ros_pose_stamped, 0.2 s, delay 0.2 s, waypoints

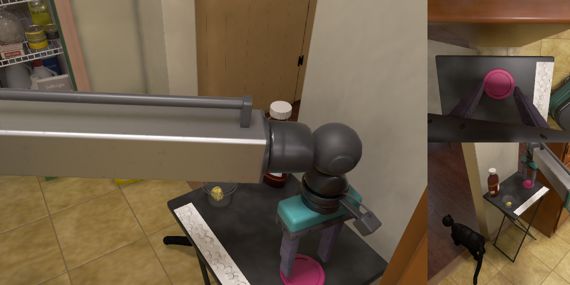R 283 -848 735, 0 0 -100, -60 80 0, 69. Camera -152 -791 1343, 75 20 -63, 25 -97 0
pose: {position: {x: 0.2828, y: -0.8481, z: 0.7354}, orientation: {x: -0.318, y: 0.948, z: 0.001, w: 0.001}}
gripper: {position: 0.0693}

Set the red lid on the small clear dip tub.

pose: {position: {x: 0.2830, y: -0.8486, z: 0.7079}, orientation: {x: -0.318, y: 0.948, z: -0.004, w: 0.000}}
gripper: {position: 0.1013}
